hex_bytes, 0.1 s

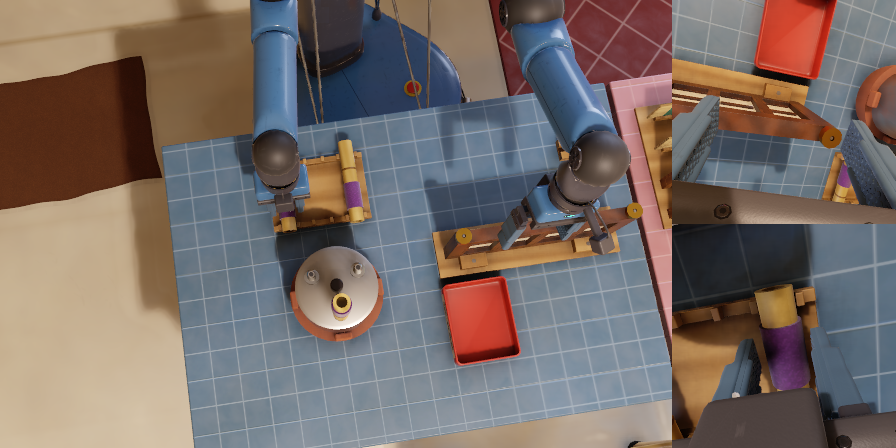R -93 1445 346, 2 99 -16, -99 0 -15, 41. L 318 1218 246, -17 95 -27, -96 -22 -19, 94. Camera 1485, 0 98 21, 100 0 0

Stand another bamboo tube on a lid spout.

7FF8008338037F67FE906800800800800800800000
